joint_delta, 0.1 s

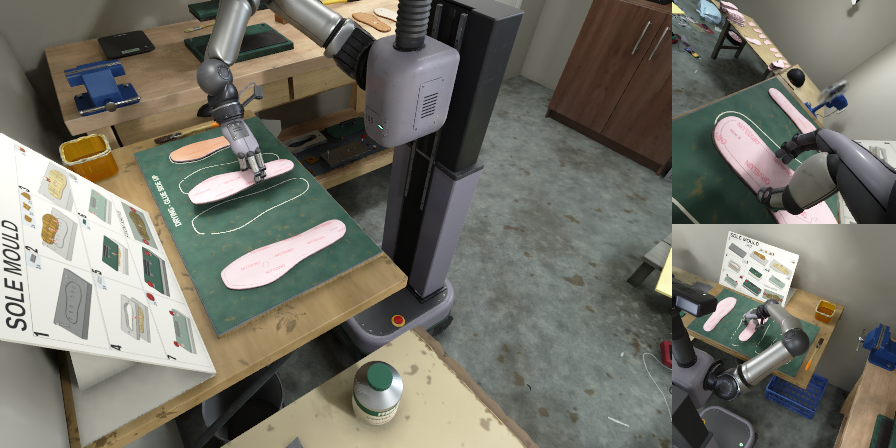R joints 136 39 41 110 -24 -42 -60, 427 -31 65, -4 1 -100, 5 100 1, 40, tips 12 12 105, 20 63 105, 5 66 105, -9 36 47. Torso joints 703. Base. Camera 642 639 597, -37 -59 -72, -84 54 0

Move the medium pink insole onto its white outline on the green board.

R530595447500468433445485t501514498i499493499m500492498r500500500
